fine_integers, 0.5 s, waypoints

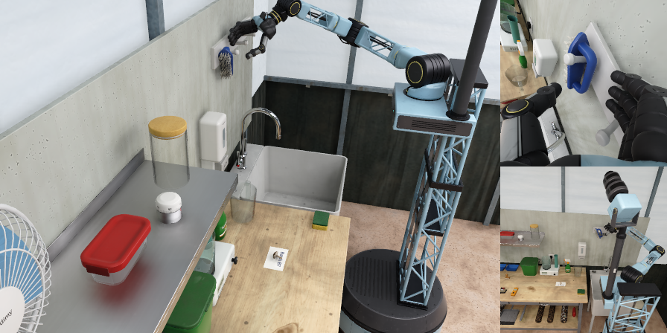R 846 104 662, 61 55 -57, 79 -43 44, 86, tips 0 -52 176, 30 56 178, 0 57 178, -30 57 178. Camera 336 2002 1238, 20 -83 -51, -97 -25 2
84582,10388,66246,-21614,-16365,-14230,8595,0,-5235,17584,3034,5562,17782,0,5690,17772,-3034,5693,17844

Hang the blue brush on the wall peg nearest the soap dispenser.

77115,6620,70044,-21536,-16449,-14154,8072,0,-5279,17584,3034,5062,17782,0,5163,17775,-3034,5093,17844
